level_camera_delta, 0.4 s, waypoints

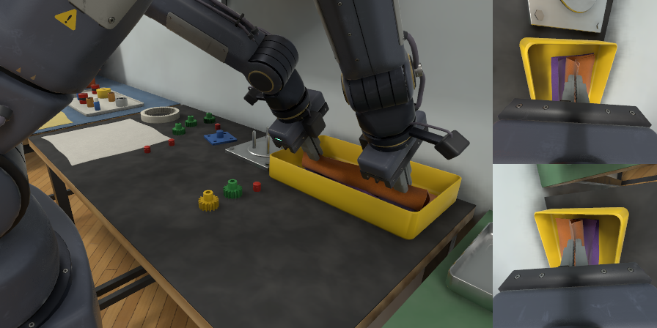R 253 267 514, 43 82 38, -61 57 -54, 2. L 134 268 647, 43 82 38, 61 -57 55, 2. Base. Camera 1144, 0 41 91, 100 1 0

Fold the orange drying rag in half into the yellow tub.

R497503497500500500502 L498503498499500500499
